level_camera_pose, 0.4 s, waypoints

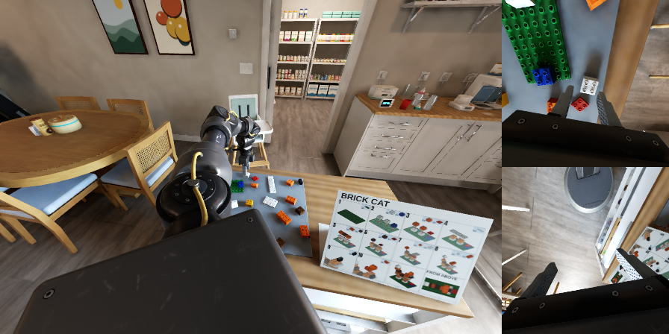R 340 320 -83, 0 100 0, -39 0 92, 110. L -27 628 748, 0 100 -1, 29 1 96, 44. Base. Head 67 39. Camera 690, 0 63 78, 100 0 0
R585580229500600500461500592110 L493657437500600499529501596044 B500500500 E500500

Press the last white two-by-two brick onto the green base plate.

L494659438500600500531500595044
